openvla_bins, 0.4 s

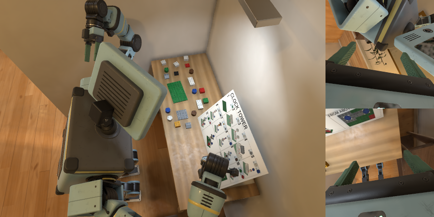R 189 297 875, 3 49 87, 13 86 -49, 110. L -307 -215 871, -13 99 10, 61 16 -78, 110. Base. Camera 1116, -3 -50 -87

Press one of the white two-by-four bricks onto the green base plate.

128 128 128 128 128 128 255 186 110 128 112 103 85 255 128 128 128
